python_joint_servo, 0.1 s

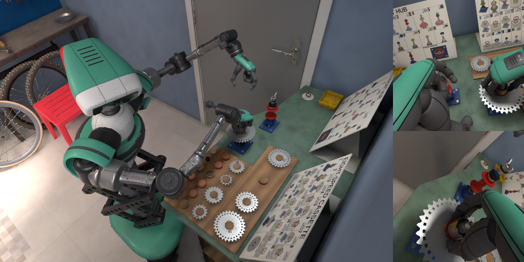R joints 92 6 -71 77 71 -68 7, 550 153 113, 4 -1 -100, 50 87 1, 36, tips 14 22 124, 23 72 125, 6 73 125, -10 43 56, -22 42 51. L joints 79 62 -35 92 96 -85 18, 548 280 248, -11 -41 -91, -96 28 -1, 42, tips 15 -8 117, 15 -86 118, 6 -44 74, -9 -40 66, -21 -39 60. Torso joints 200. Base. Camera 609 -644 995, -21 64 -74, 97 20 -10
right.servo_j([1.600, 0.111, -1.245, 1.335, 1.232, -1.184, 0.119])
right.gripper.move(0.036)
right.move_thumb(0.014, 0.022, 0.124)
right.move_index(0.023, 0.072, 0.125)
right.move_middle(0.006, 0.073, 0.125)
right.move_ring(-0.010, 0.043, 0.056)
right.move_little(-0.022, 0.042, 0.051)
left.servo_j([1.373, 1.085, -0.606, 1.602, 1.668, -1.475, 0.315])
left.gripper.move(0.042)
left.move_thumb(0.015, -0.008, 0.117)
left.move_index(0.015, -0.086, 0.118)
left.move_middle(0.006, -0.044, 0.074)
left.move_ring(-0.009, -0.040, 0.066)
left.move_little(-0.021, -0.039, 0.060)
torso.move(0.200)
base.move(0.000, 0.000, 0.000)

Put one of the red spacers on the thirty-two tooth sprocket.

right.move_thumb(0.014, 0.021, 0.124)
right.move_index(0.023, 0.073, 0.125)
right.move_middle(0.006, 0.074, 0.125)
right.move_little(-0.021, 0.042, 0.051)
left.move_thumb(0.016, -0.008, 0.117)
left.move_ring(-0.009, -0.040, 0.065)
